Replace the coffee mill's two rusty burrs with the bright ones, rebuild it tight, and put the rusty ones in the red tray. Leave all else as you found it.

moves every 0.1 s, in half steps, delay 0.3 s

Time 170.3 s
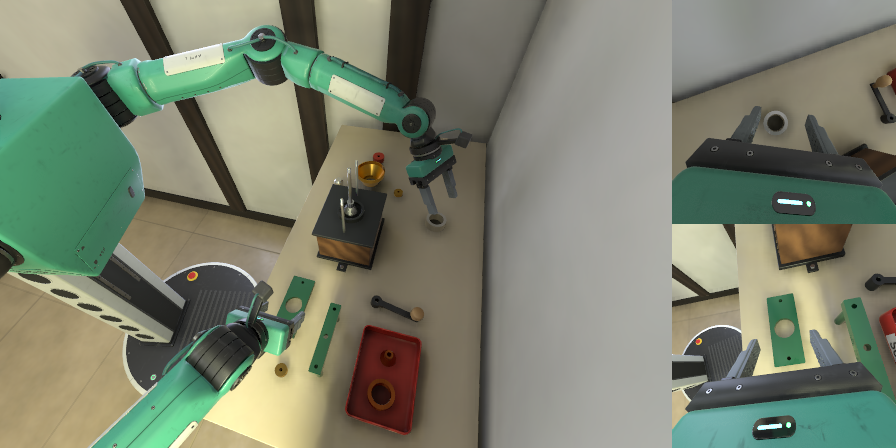C553 R461655310520577561595500470074e395592204 L556646371538582458426500433065e453581435

hold
hold
L496498501
hold
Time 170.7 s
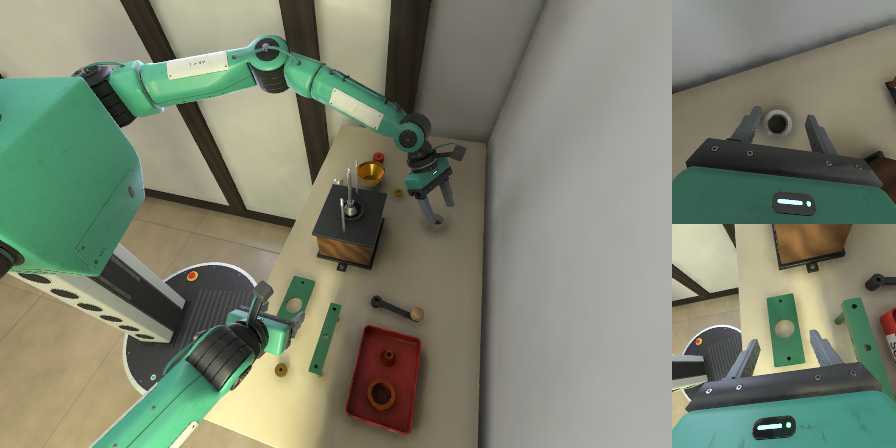C553 R461655310520577561595500470074e396592204 L556651371539582458426500433065e453584434

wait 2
R498512502 L497506506
R500526502 L496516511
R500538502 L498526514
R498544502 L498530510
R498534502 L497530506
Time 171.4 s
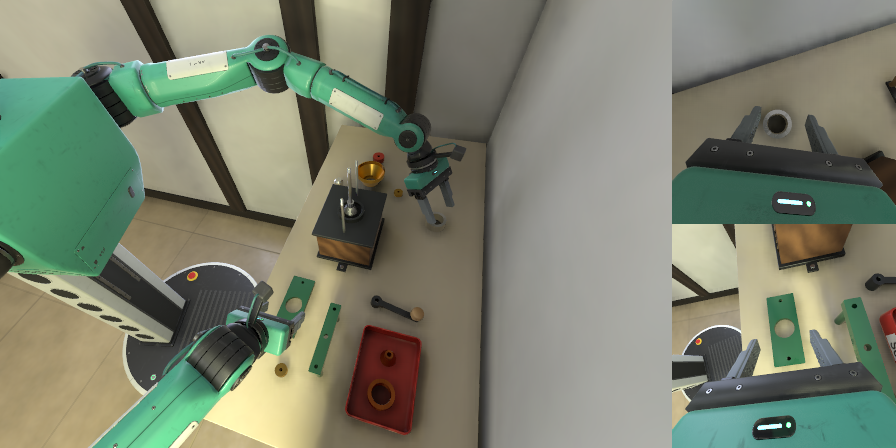C553 R461656310520577561595500470074e396592204 L556652371539582458426500433065e453584435

R498520502 L495528503
R500508502 L498520502
R500504502500498500460 L498512502
R498500502500498500460 L496506501
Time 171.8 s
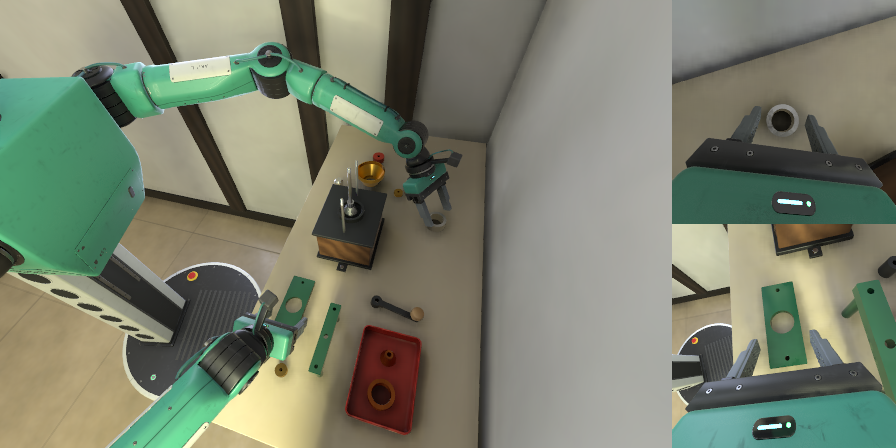C553 R461665310519577561595500470074e397596205 L556659373539582458426500433065e453589435

R498500502500500500460 L498502502500500500460
R498500502500502500490 L498500502500500500460
R498500502500500500490 L498500502500500500460
R498500502500500500490 L496500501500500500490
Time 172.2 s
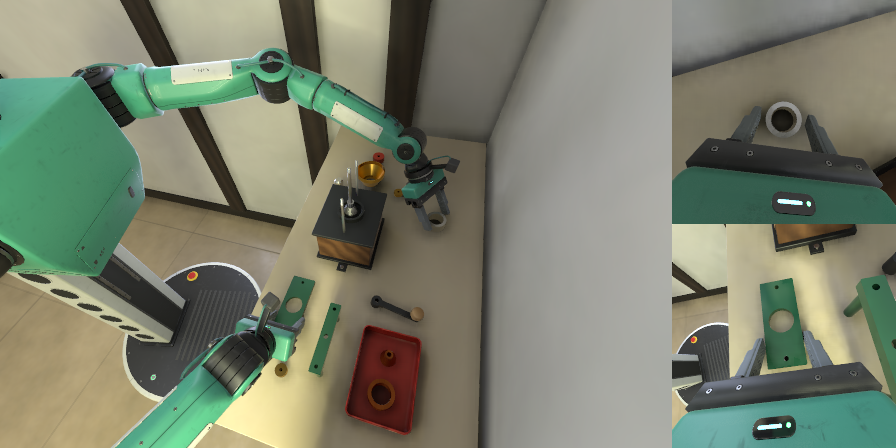C553 R461666310519577561596500471055e397597205 L556662373539582458426500433065e453591435

L498500502500500500490
L498500502500500500490
hold
hold
hold
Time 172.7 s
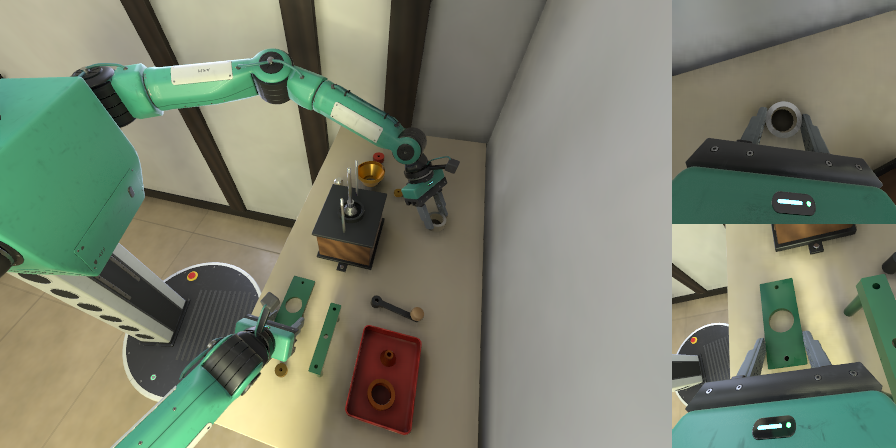C553 R461666310519577561595500470055e397597205 L556662374539582458426500433049e453591434

Re504502503 L498484502e501490494
L494464501500502500500e502480498
L484430497504514503500e500466502
L468408497509532508500e500462498
L444402493518558511500e503460484
L426408491528580513500e504460464
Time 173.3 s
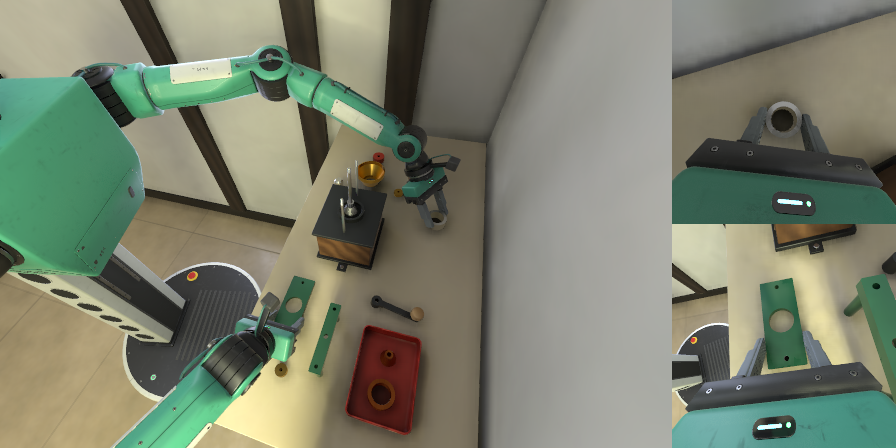C553 R461666310519577561595500470055e397596205 L556660373538582458426500433049e453588435

L422418493535596510500e506460440
L429426498537602506500
L443440502539602499500
L455450504538604490500
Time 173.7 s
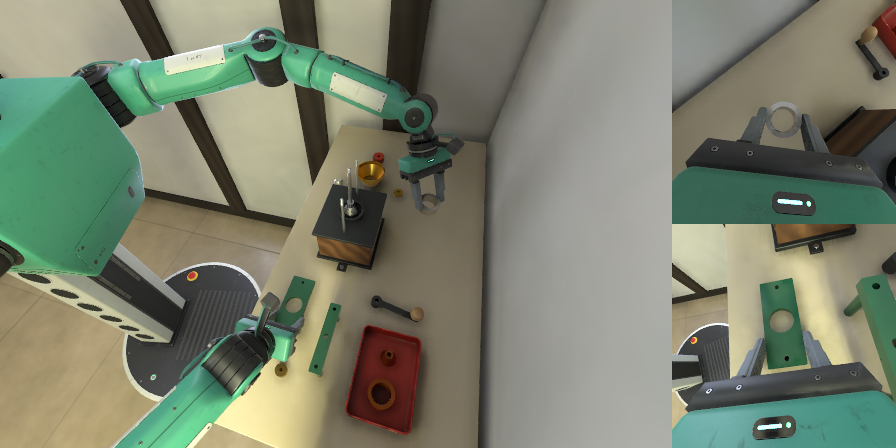C553 R461666310519577561595500470055e397596205 L545641372516590459406501466049e453578434

L463456504533606485500e496462465
L467458504525608486500e493460485
L469458503515608486500e493464507
L470458499506608491500e491472519
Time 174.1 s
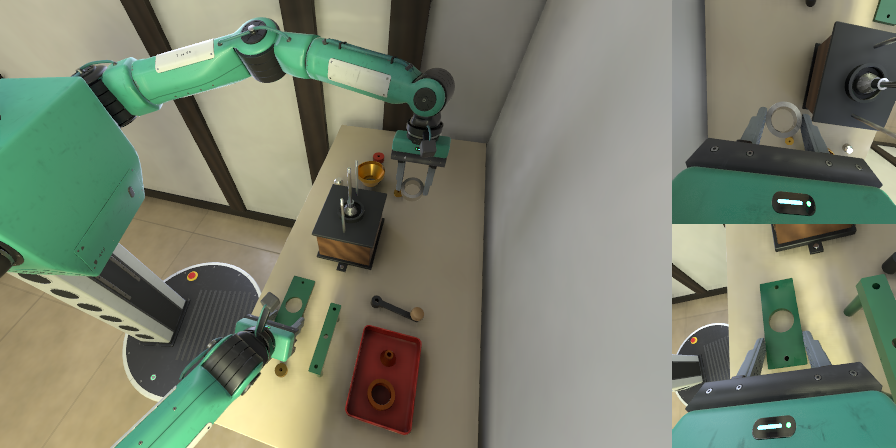C553 R461666310519577561595500470055e397596205 L533628372495599484408502540049e453570423

L468458499501610496500e490478523
L466458496498610498500e494484521
L466458496498610500500e495488517
L466458496500610500500e496490513
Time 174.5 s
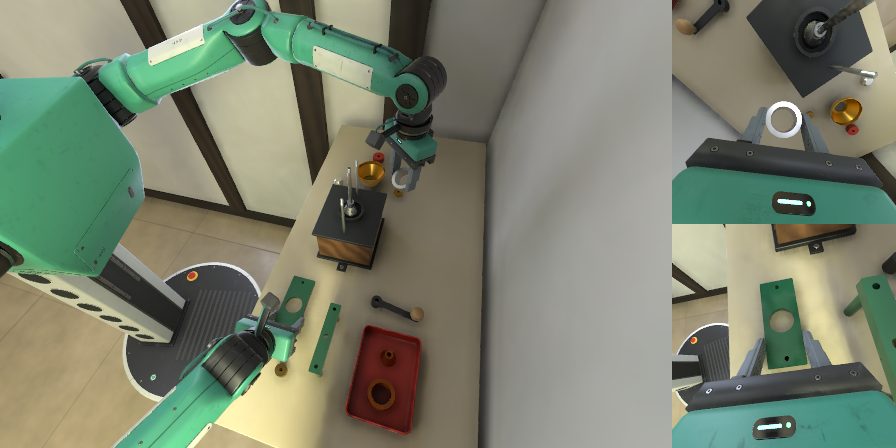C553 R461666310519577561595500470055e397597205 L526619372500600500475500597049e450560427

L468458497500610500500e496490511
L468456497500610500500e496492511
L466458496500610502500e497492508
L466458496502610502500e497492504
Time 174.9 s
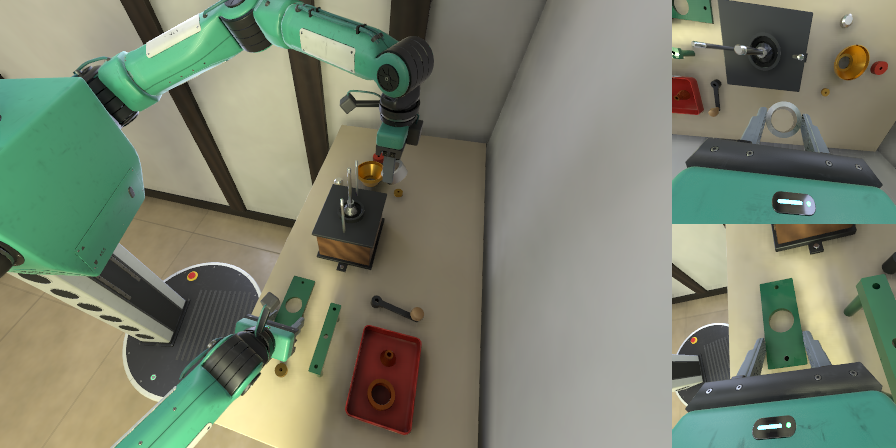C553 R461666310519577561595500470055e397597205 L520610371500600500554500584049e448556432

L468458499506610501500e496488499
L468458499512610500500e495484495
L470458499517608497500e493480495
L472458499519608493500e489476502
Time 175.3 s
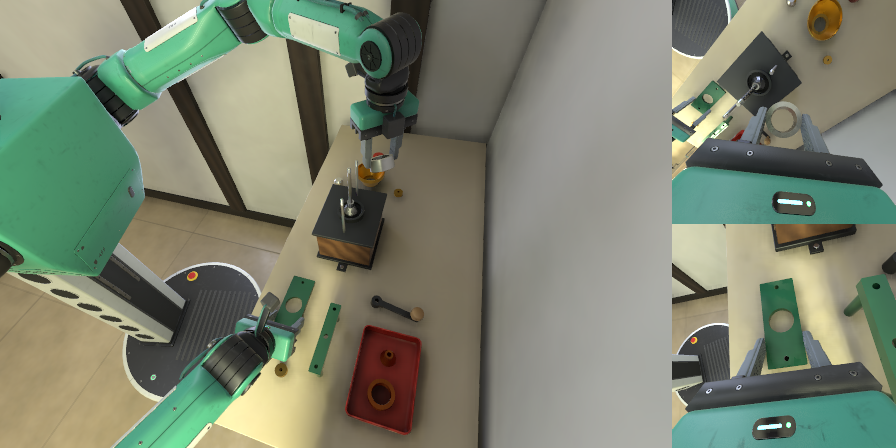C553 R461666310519577561595500470055e397597205 L514603370500600501596500528049e447554434

L474458500523606486500e485474514
L476458498522606479500e481472527
L480460497519604473500e476476545
L481460495514600466500e473484560
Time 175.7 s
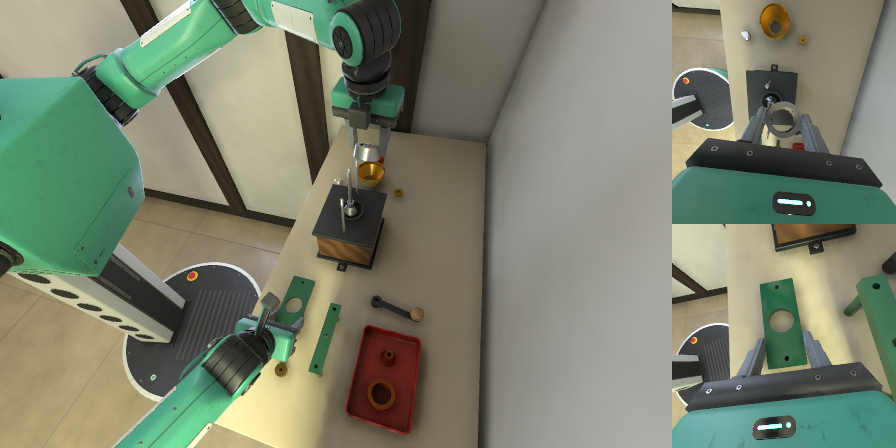C553 R461666310519577561595500470055e397597205 L508595369507599511587500450049e445550435

L481470491508594465500e475502573
L482488489504588466500e479520577
L485524491498570473500e488538571
L487554494495550481500e496548556
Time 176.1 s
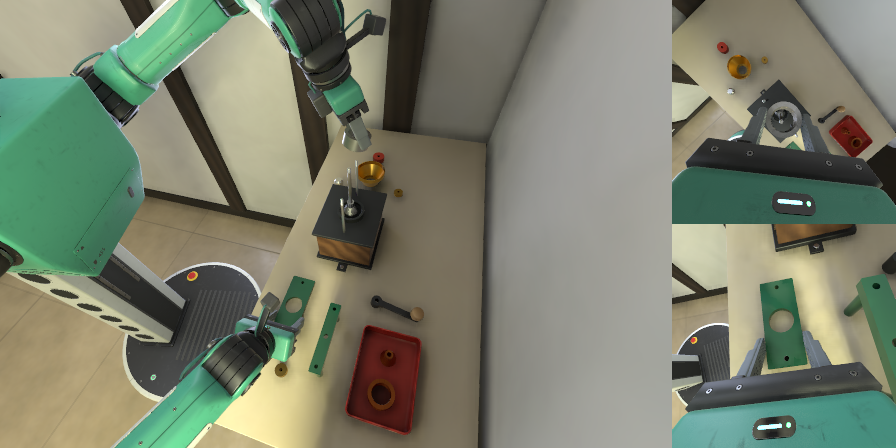C553 R461666310519577561595500470055e397597205 L503586368536593510527499404049e440544444

L490576496497528491500e504548535
L494584499498510498500e512546514
L496588499e513540504
L496588501500500500500
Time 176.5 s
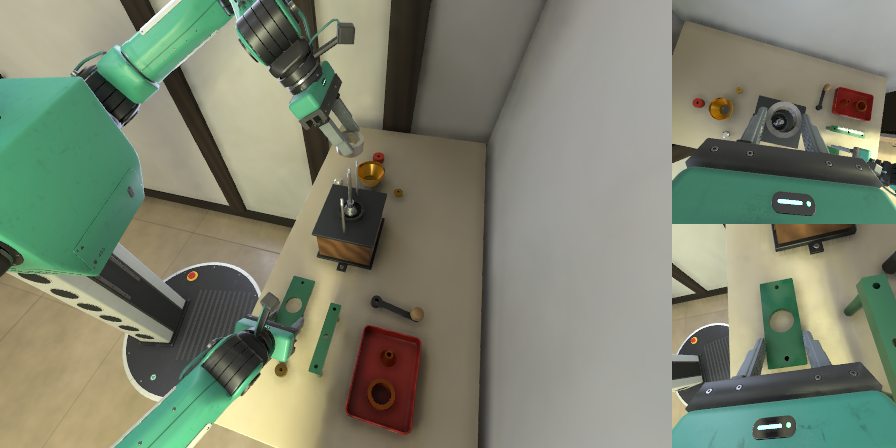C553 R461666310519577561595500470055e397597205 L500592365555582484472500404049e437553461

L498588502
L498586502
L496574501
L496560501
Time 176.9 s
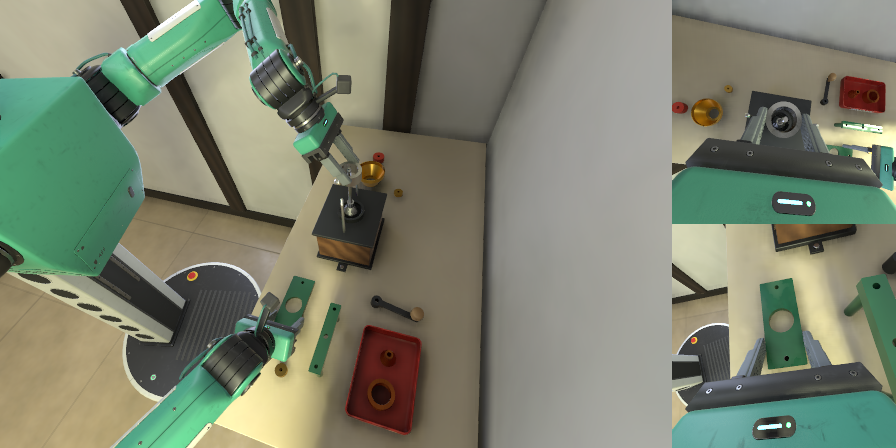C553 R461666310519577561595500470055e397597205 L500609365554582483470500405049e439559462

L498542502
L498528502
L498512502
hold
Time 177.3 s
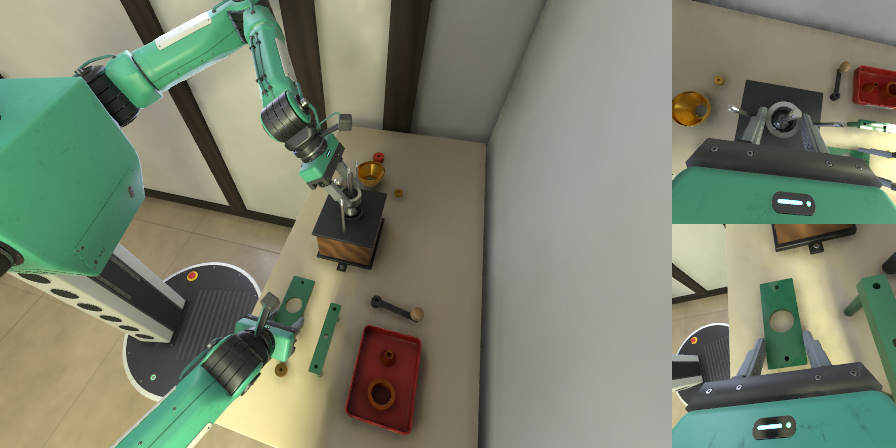C553 R461666310519577561595500470055e397597205 L500627365554582483470500405049e442569462

hold
hold
hold
hold
hold
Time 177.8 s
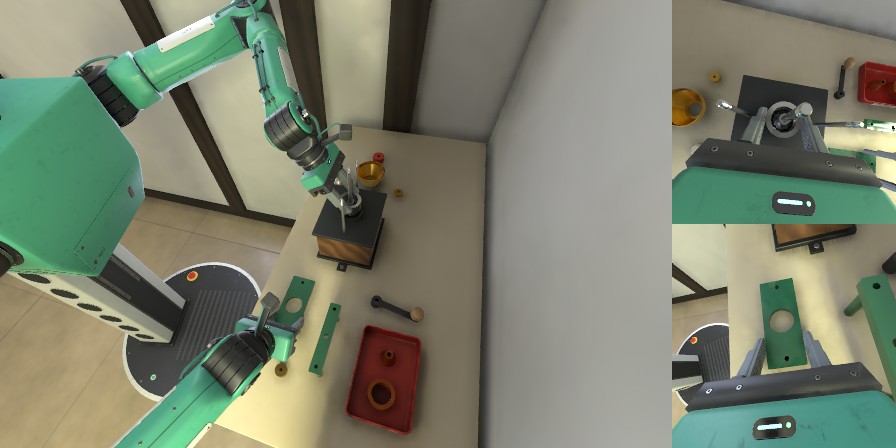C553 R461666310519577561595500470055e397597205 L500630365554582483470500405049e442570462

hold
L498500502
L498502502
L500504500
L500506500
L500506500
L498506502
L498506502
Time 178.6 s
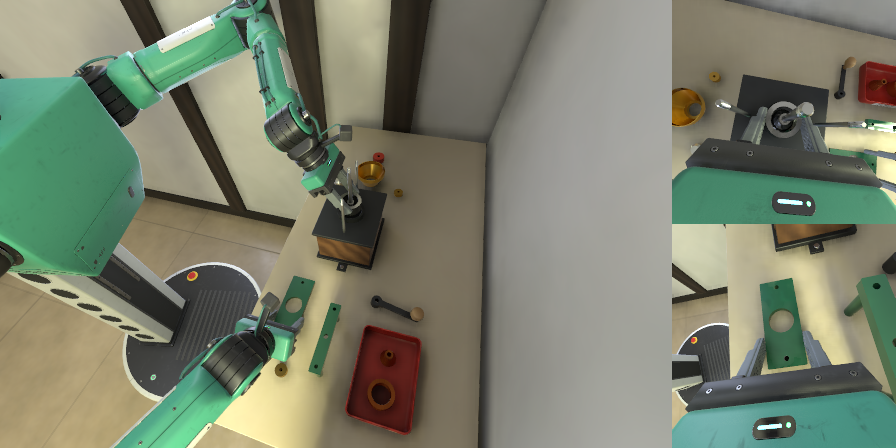C553 R461666310519577561595500470055e397597205 L500631365554582483470500405049e442570461

L498508502e503502494
L498508500e503500496
L500508502
L500504502
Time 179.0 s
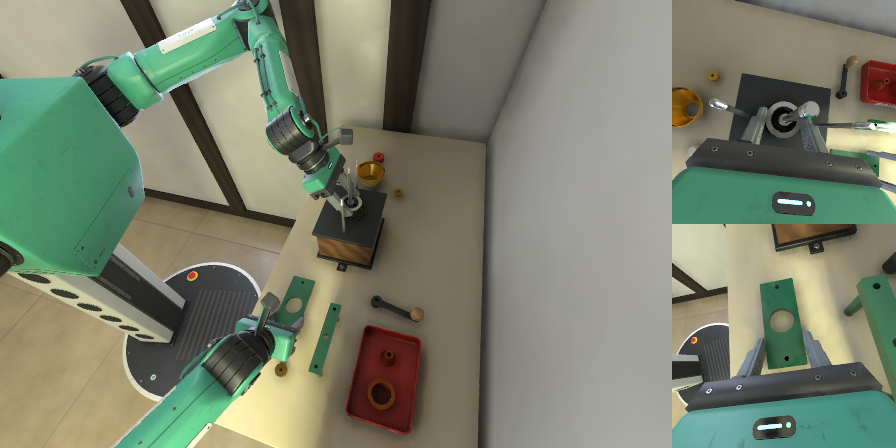C553 R461666310519577561595500470055e397597205 L500633365555582483470500405049e442571461

hold
hold
L498498502500500500516
hold
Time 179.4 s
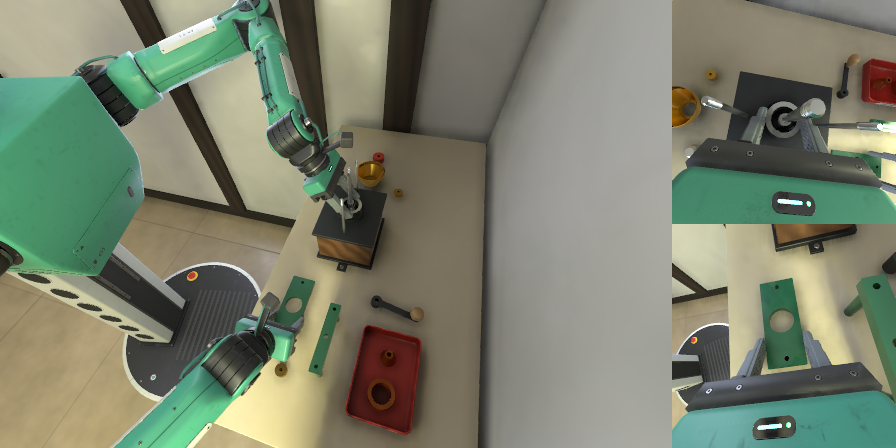C553 R461666310519577561595500470055e397596205 L500634365555582483470500405049e443571461

hold
L500494502
L500480502
R500496502 L498460502
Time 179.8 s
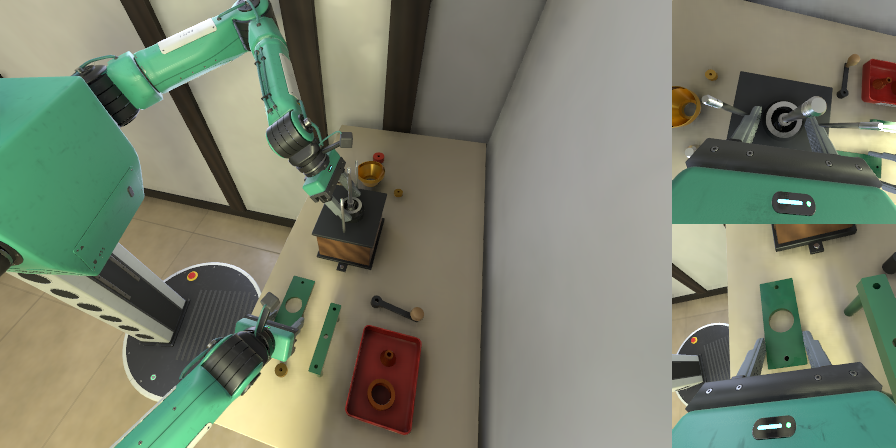C553 R461666310519577561595500470055e397596205 L500634365555582483470500405065e443571461

R498484502 L498426500
R500464502 L498394500
R501432504 L498376502e484442497
R502404511 L498374502e483440495
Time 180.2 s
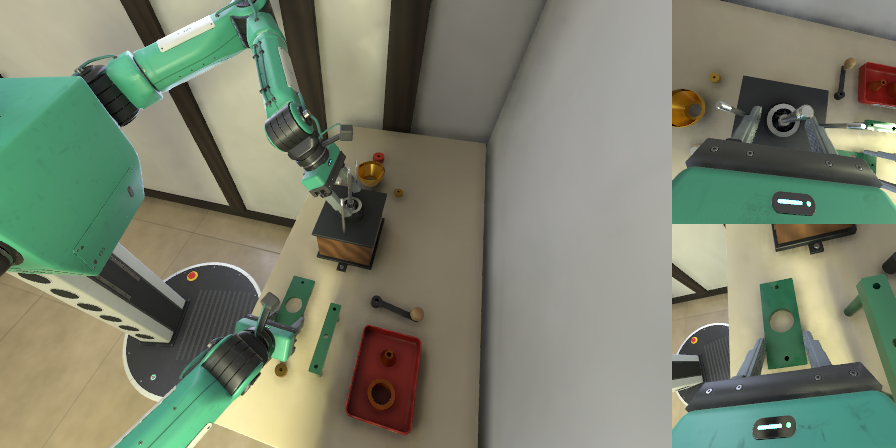C553 R461666310519577561595500470055e397596205 L500629365554582483470500405065e442569461

R511388520 L499390506500496500500
R519384530 L502418514502490502536
R527386541e537454523 L509458530503478509500
R532392548e549454535 L514496549504462515500
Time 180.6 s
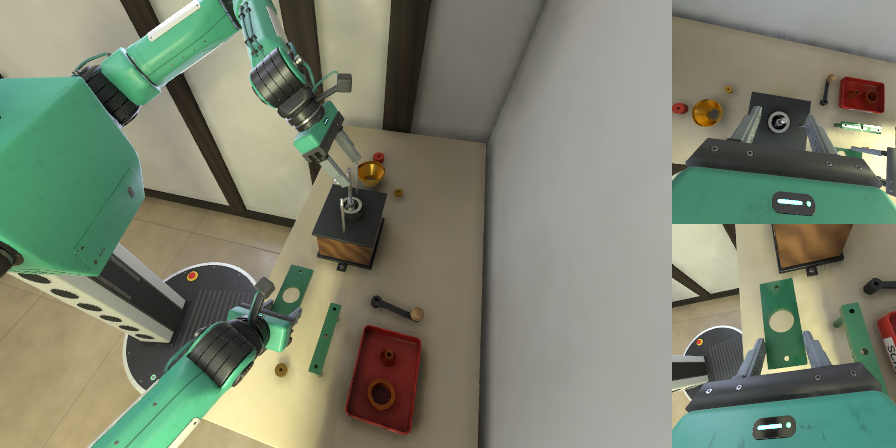C553 R462651311519577561595500470055e397592205 L500603365555582483470500404065e438558462

R537398555e554454542 L518528574500442522500
R539398559 L520552595499424528500
R540400560500500498500 L522566607494414534500e511524498
R542400560 L524568610490408535500e510528504
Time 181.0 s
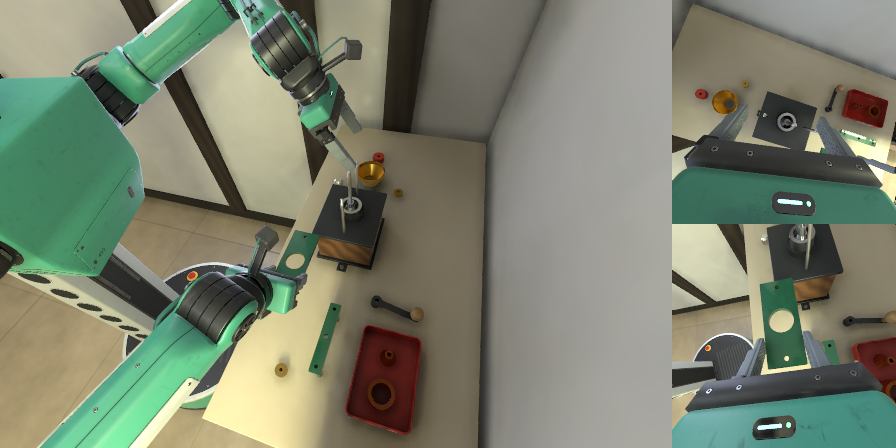C553 R470624321519577561595500470055e407580212 L503598375548588499499499400101e437552460

R542404562 L522570607482406531500
R543408566 L523568601479406529500
R550428574 L523564591476414522500
R556454579 L521562577477426514500e497548528
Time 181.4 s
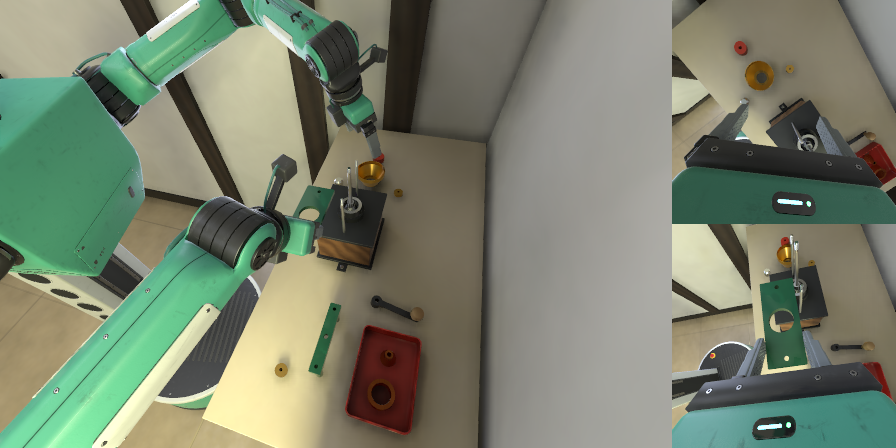C553 R478606332519577561595500470055e415572220 L508611395523596514554499416101e438556461

R552480576 L515574555482448509500e498544522
R544502564 L507584532489470504500e502542513
R531528542 L502586513496486501500
R519548521 L500574502
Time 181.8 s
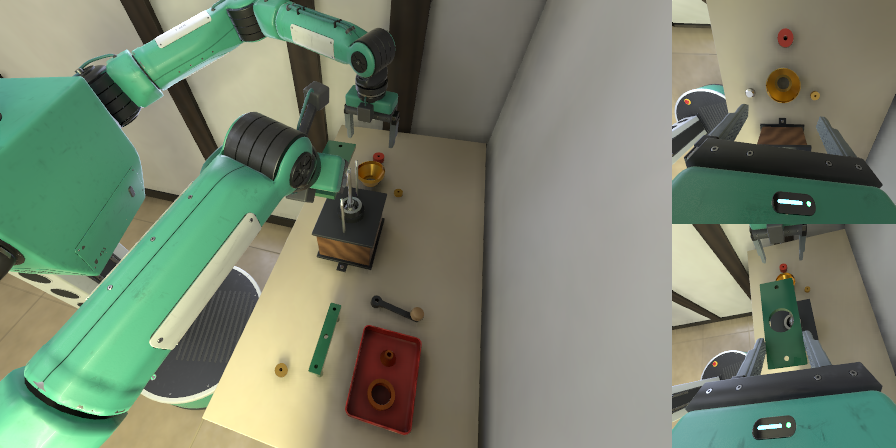C553 R490593348519577561595500470055e427565236 L513626413502600503592500461101e438567467

R507554505 L496552497
R498552500e504520499 L496532497
R496538497e502514498 L496514497
R496524497e504516501
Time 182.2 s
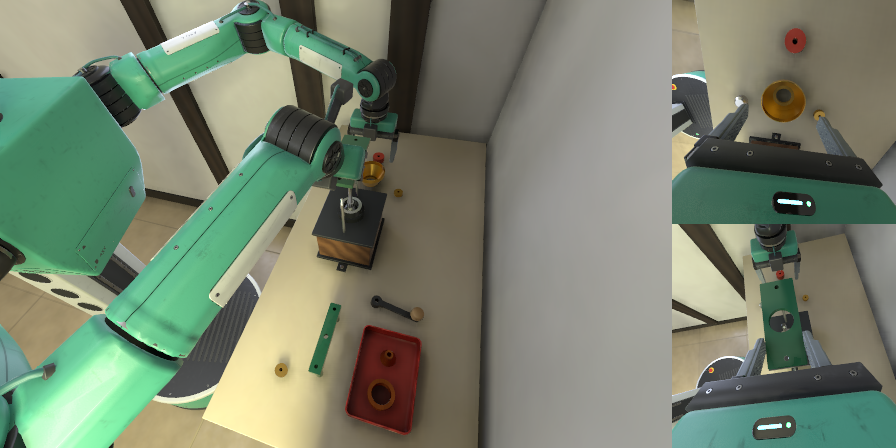C553 R497602357519577561595500470055e434568246 L514644416500600500595500470101e439577470

R496512497
hold
hold
hold
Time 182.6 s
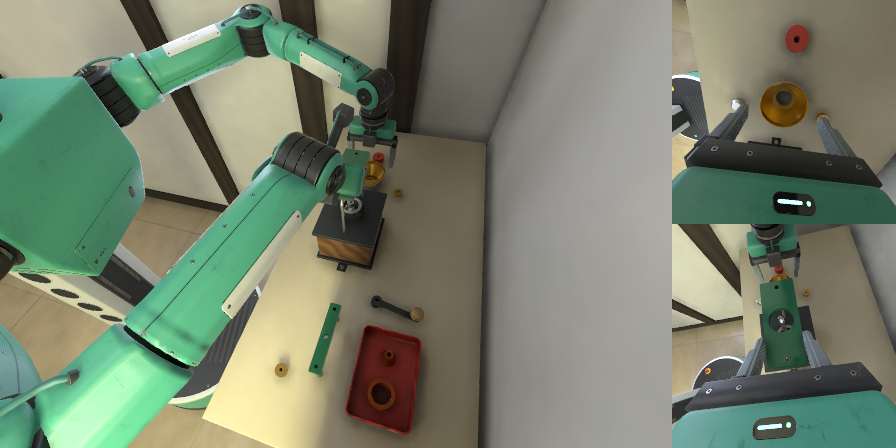C553 R496608357519577561595500470055e434570246 L514647416500600500595500470101e439578470

hold
hold
hold
L498496498
R498498498
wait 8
R496498499
R496502499
R498504500
R498506500
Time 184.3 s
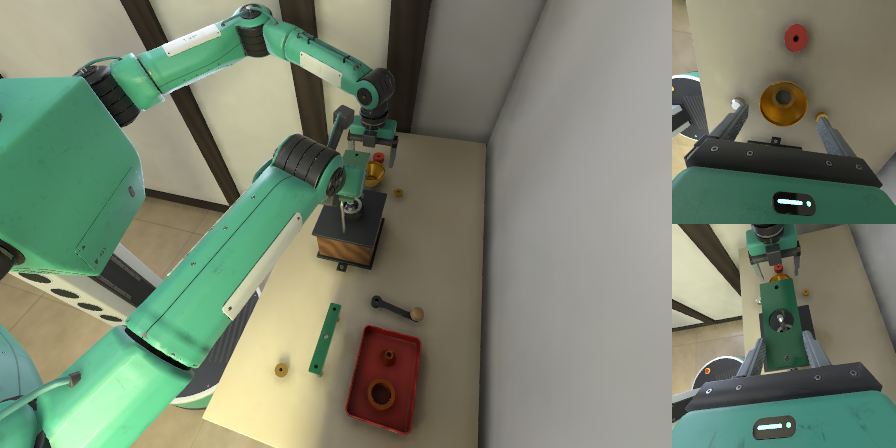C553 R496609356519577561595500470055e434570245 L514646416500600500595500470101e439578469

R498506500
R496508499
R496508499
R498508500
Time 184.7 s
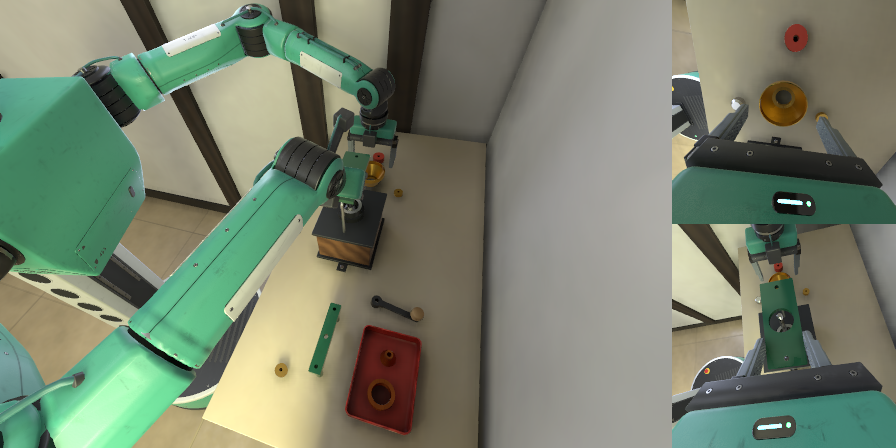C553 R496610357519577561595500470055e434571245 L514646416500600500595500470101e439578469

R498506498
R498506498
hold
R496500499
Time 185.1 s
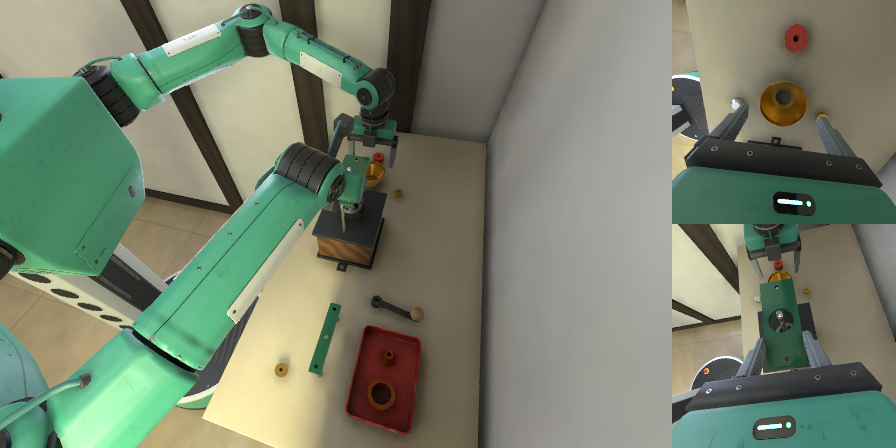C553 R496612357519577561595500470055e434572245 L514646416500600500595500470101e439578469

hold
hold
hold
R498508498 L498512500
